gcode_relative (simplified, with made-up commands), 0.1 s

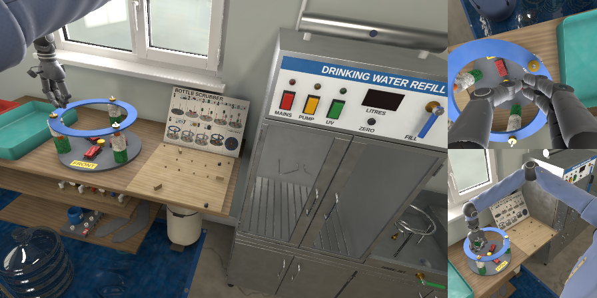R 807 29 260, -1 -1 -100, 47 88 -1, 1, tips 0 -12 177, 15 11 178, -15 12 178. Base. Camera -155 -596 760, 82 -8 -57, -1 -99 11

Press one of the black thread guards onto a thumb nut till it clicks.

G91 G1 X0.9 Y5.5 Z-3.5 A0.0 B0.0 C0.0 S0.0
